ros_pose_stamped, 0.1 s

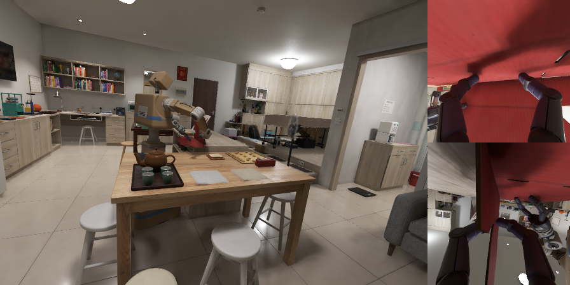R 371 -296 73, 44 86 -27, -90 43 -9, 3, tips 0 -17 144, 0 3 140. L 354 -138 16, 58 -49 -65, 64 77 0, 72, tips 0 45 146, 0 -44 146. Base. Camera -821 -1669 386, 70 69 -19, 71 -69 9
right_pose: {position: {x: 0.3709, y: -0.2962, z: 0.0732}, orientation: {x: -0.448, y: 0.660, z: 0.290, w: 0.529}}
right_gripper: {position: 0.0034}
right_thumb: {thumb_x: 0.0000, thumb_y: -0.0174, thumb_z: 0.1439}
right_index: {index_x: 0.0000, index_y: 0.0026, index_z: 0.1402}
left_pose: {position: {x: 0.3538, y: -0.1377, z: 0.0163}, orientation: {x: 0.309, y: 0.855, z: -0.143, w: 0.392}}
left_gripper: {position: 0.0725}
left_thumb: {thumb_x: 0.0000, thumb_y: 0.0446, thumb_z: 0.1460}
left_index: {index_x: 0.0000, index_y: -0.0444, index_z: 0.1462}
base: {forward: 0.0000, left: 0.0000, turn_left: 0.000}

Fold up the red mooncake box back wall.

right_pose: {position: {x: 0.3580, y: -0.2929, z: 0.0670}, orientation: {x: -0.491, y: 0.628, z: 0.235, w: 0.556}}
right_gripper: {position: 0.0230}
right_thumb: {thumb_x: 0.0000, thumb_y: -0.0202, thumb_z: 0.1466}
right_index: {index_x: 0.0000, index_y: 0.0197, index_z: 0.1471}
left_pose: {position: {x: 0.3520, y: -0.1371, z: 0.0060}, orientation: {x: 0.311, y: 0.859, z: -0.140, w: 0.382}}
left_gripper: {position: 0.0733}
left_thumb: {thumb_x: 0.0000, thumb_y: 0.0437, thumb_z: 0.1465}
left_index: {index_x: 0.0000, index_y: -0.0470, index_z: 0.1469}
